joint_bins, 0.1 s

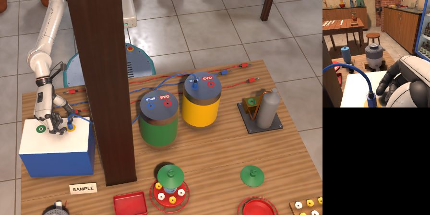R joints 24 50 60 37 38 -23, 902 -208 207, 32 50 -81, 86 -51 2, 16, tips 25 40 154, 24 93 156, 9 62 104, -14 57 93, -31 55 84. Torso joints 459. Base. Camera 1889 -34 1563, -59 13 -79, 19 98 1

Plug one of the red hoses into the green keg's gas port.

130 126 129 123 131 132 34 128 128 128 128 128 128 128 128 128 128 128 129 128 128 128 128 128 128 128
